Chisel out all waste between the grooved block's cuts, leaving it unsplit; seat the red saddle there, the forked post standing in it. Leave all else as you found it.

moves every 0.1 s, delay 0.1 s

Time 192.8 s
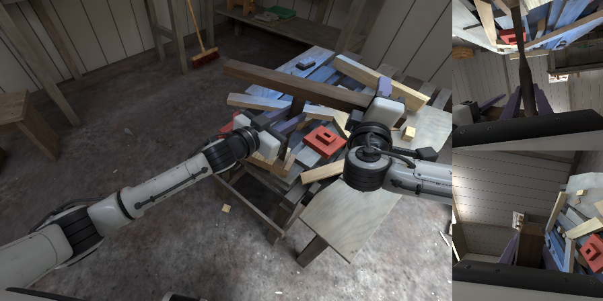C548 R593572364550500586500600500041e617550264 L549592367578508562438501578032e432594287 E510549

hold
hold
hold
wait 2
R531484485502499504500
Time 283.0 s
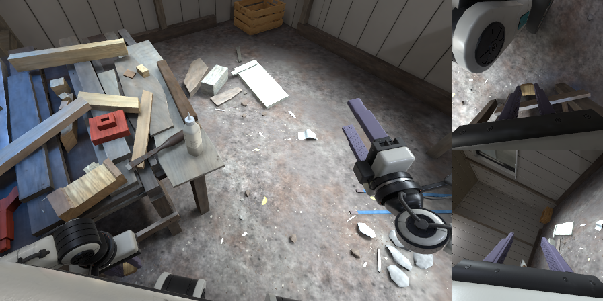C551 R574586346495500600528596502075e630548241 L434666281500600501411500454035e377579236 E510552

R500480500e500481499 L500480500e500481500
R500475500e501478499 L500476500e499477500
R500475500e501477499 L499475500e499477501
R500478500e500479500 L499478500e500479500
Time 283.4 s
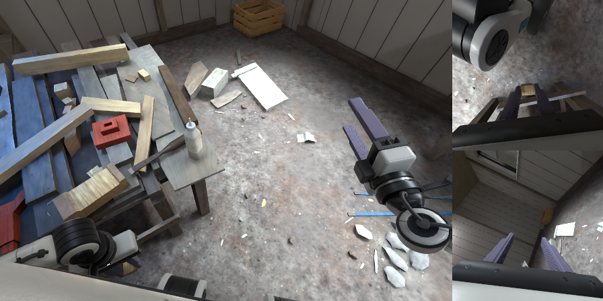C551 R574585346495500600527596502075e630548241 L434665281500600501411500454035e376579237 E510552

R500481500e500480501 L500482500e501481500
R500486500e499483502 L500487500e502483499
Re499491502 L500494500e502491499
Le501498500
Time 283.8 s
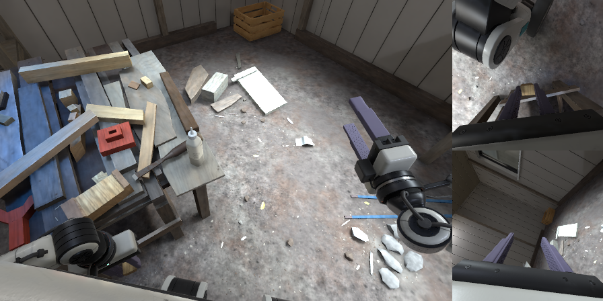C551 R574585346495500600528596502075e630548241 L434666281500600501411500454035e376579236 E510552

hold
hold
R500499500
L503496502500501500500
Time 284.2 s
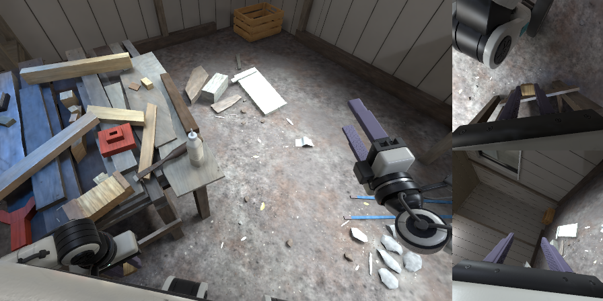C551 R574586346495500600528596502075e630548241 L434666281500600501411500454035e377579236 E510552

L513483511501504500500
L524470519502508501500
L528464523503509501500
L527462523503509501500
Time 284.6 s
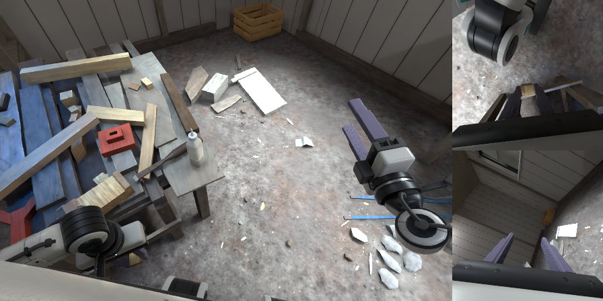C551 R574586346495500600528596502075e630548241 L441657286499600503408500462035e379582240 E510552

L521460523503510500500
L515458524503510500500
L509457525503510501500e506495538
L505457527503510501500e498481546
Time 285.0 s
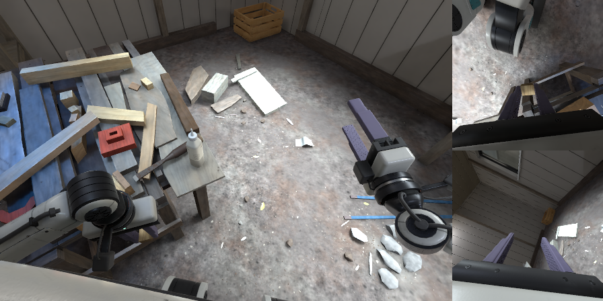C551 R574586346495500600528596502075e630548241 L450639296500600508403502475035e386588252 E510552

L501459531502509500500e492470546
L499463535502508500500e492466542
L496469540502508500500e493464536
L494473543502507500500e497471528
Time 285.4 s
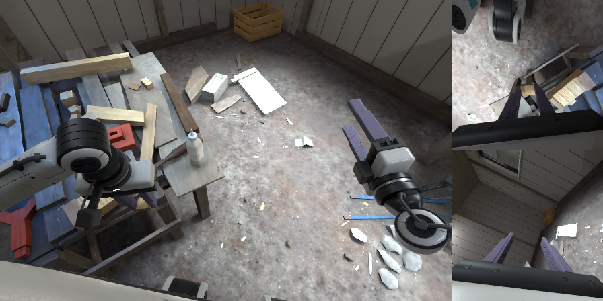C551 R574586346495500600528596502075e630548242 L450622310499599512401501489035e384577272 E510552

L493475545502507500500e502482521
L493477546503507500500e504482520
L493477547503506501500e504481520
L492477547503506501500
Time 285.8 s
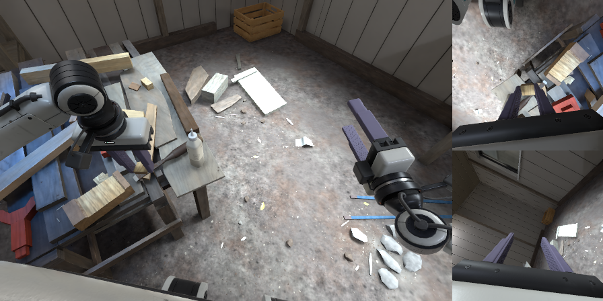C551 R574586346495500600528596502075e630548241 L447612330501599515400501499035e384567283 E510552

L492477546503506500500
L493479541503506500500
L496487524
L499496508
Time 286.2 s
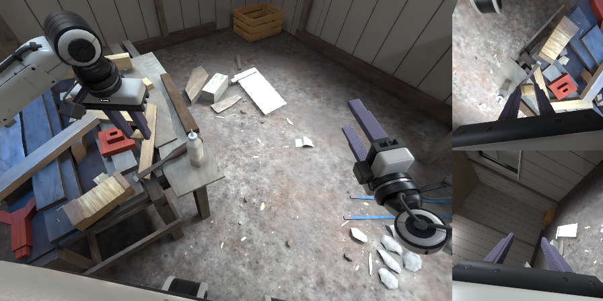C551 R574586346495500600528596502075e630548242 L445604347502599517400500508035e389562291 E510552

hold
hold
hold
hold
B504500496
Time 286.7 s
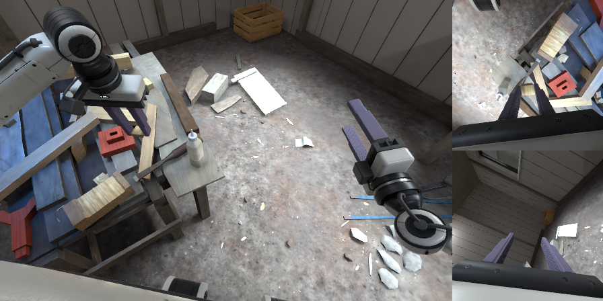C551 R574586346495500600528596502075e630548242 L444602349502598518400500508035e389562291 E510552

B515500485
B530499470
R501501501 L501501501 B543498456
R501501500 L502501501 B553498447
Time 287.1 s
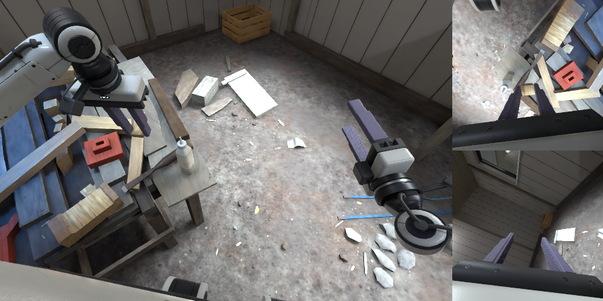C551 R574586346495500600528596502075e629548242 L444602349502598518400500508035e387562287 E510552

B558497442
R501501500 B560497440
B557497443
R500500500 B549497450
